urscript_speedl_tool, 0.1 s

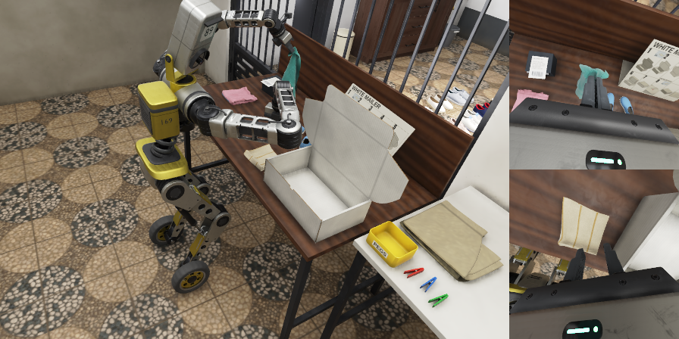R 164 879 1300, 0 100 0, 90 0 -43, 35. L 228 663 1687, 58 75 33, 49 0 -87, 2. Base. Camera 1824, 5 64 76, 100 -8 0

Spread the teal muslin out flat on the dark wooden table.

speedl(in_tool([0.000, 0.000, 0.000, 0.00, 0.00, 0.00]), a=5) # right
rq_move(174) # right
speedl(in_tool([-0.074, -0.004, 0.044, -0.01, -0.09, -0.01]), a=5) # left
rq_move(254) # left
set_base([0.000, 0.000, 0.00])
